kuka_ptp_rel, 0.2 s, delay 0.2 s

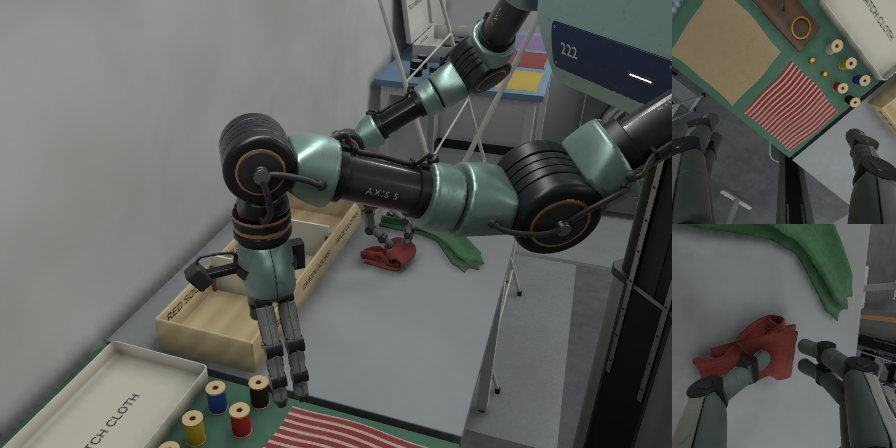R joints -17 42 73 62 -87 -153, 197 -455 56, -37 34 -86, -62 61 50, 28, tips 0 -23 146, 12 22 147, -12 22 146. L joints 44 -17 64 -13 -109 98, 613 96 312, 0 0 -100, 0 -100 0, 126, tips 0 75 145, 12 -74 147, -12 -74 147. Torso joints 940. Base. Camera 733 662 800, -29 -82 -50, -94 34 -1

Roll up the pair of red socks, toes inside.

R: PTP_REL {A1 -6.82, A2 1.28, A3 7.72, A4 -5.04, A5 8.69, A6 6.77}
R: GRIP(40.7)
R: SET_thumb({thumb_x 0.0, thumb_y -3.5, thumb_z 0.0})
R: SET_index({index_x 0.0, index_y 3.4, index_z 0.0})
R: SET_middle({middle_x 0.0, middle_y 1.3, middle_z 0.0})
L: PTP_REL {A1 0.04, A2 0.01, A3 -0.08, A4 0.02, A5 0.03, A6 0.01}
